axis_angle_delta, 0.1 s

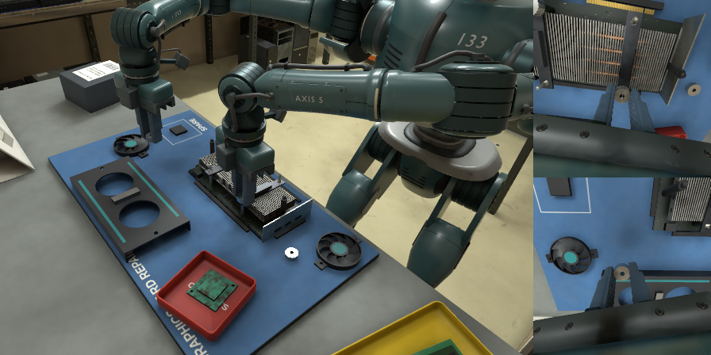R 506 -348 98, 0 1 -100, -17 99 1, 21. L 466 -115 68, -1 1 -100, 15 99 1, 21. Base. Camera 833 283 544, -57 -53 -63, -71 70 5

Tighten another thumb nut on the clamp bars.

right position: 0.0 0.0 0.0; gripper: 0.0
left position: 0.0 -0.1 0.0; rotation: -0.01 -0.01 -1.00 30.5; gripper: 0.0
base: 0.0 0.0 0.0
